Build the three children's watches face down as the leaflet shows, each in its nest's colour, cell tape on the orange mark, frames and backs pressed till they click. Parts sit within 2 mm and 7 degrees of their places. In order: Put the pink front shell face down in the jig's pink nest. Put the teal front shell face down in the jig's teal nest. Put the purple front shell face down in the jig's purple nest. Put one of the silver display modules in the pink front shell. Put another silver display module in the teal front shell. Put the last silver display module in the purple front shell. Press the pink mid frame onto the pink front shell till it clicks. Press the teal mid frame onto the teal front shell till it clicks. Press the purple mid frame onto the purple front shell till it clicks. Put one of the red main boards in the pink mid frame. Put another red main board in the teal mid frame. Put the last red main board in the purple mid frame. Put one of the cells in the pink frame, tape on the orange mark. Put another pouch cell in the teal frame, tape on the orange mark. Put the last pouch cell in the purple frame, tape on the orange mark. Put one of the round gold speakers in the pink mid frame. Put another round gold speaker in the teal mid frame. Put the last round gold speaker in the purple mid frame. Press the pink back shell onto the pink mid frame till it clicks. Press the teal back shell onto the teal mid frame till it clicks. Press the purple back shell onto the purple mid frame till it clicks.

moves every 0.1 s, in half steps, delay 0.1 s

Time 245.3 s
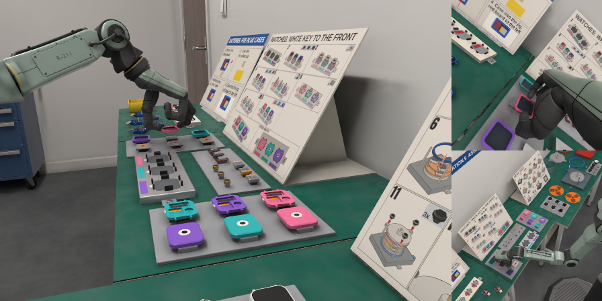C516 R466547480501600502594499533022t522527629i523584630m508552579r487550570e378510404

R502488405501504499500
R500496404501504499500
R499502405504504499500m500501498r500501499
R500506407
R501510417501504499500
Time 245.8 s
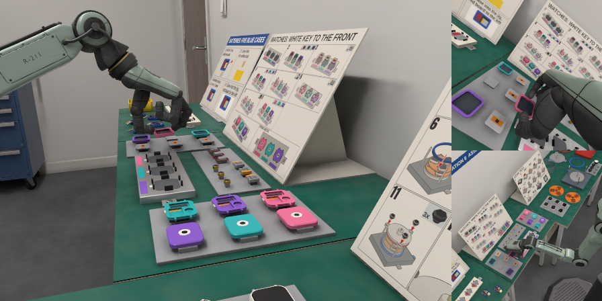C516 R465545454502600506596496529023t522527629i523584630m508553576r487551568e367513390

R501516431501504499500
R500520456501502499500
R499522479
R500516492499502499500
hold
